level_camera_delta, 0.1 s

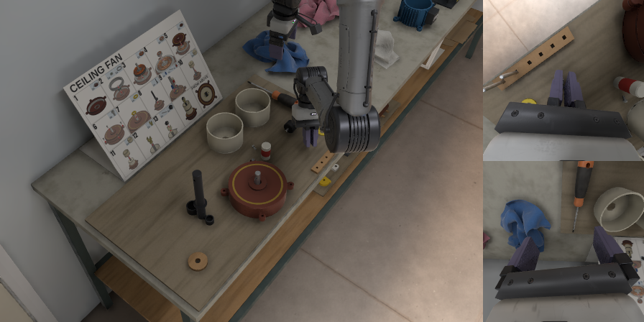R 120 921 1190, 0 100 0, -42 0 -91, 94. L 191 1058 933, 3 87 -49, -99 -4 -13, 8. Base. Camera 1105, 0 78 63, 100 0 0

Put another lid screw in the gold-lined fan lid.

R500500500 L495494479510485522492 B500500500
